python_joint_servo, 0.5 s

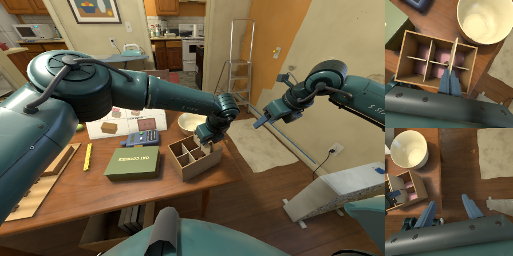R joints 67 79 -51 121 -97 84 27, 439 -337 979, 41 9 -91, 22 -97 0, 62. L joints 108 -16 -113 74 -85 75 109, 462 -122 892, 33 13 -94, 37 -93 0, 2. Torso joints 329. Base. Head -9 40. Camera 113 -14 1267, 76 -12 -64, -16 -99 0
right.servo_j([1.161, 1.378, -0.898, 2.111, -1.702, 1.459, 0.475])
right.gripper.move(0.062)
left.servo_j([1.878, -0.274, -1.981, 1.288, -1.483, 1.312, 1.906])
left.gripper.move(0.002)
torso.move(0.329)
base.move(0.000, 0.000, 0.000)
head.move(-0.164, 0.697)

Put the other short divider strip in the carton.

right.servo_j([1.161, 1.377, -0.898, 2.110, -1.702, 1.459, 0.475])
left.servo_j([1.845, -0.284, -2.008, 1.282, -1.507, 1.286, 1.920])
left.gripper.move(0.000)
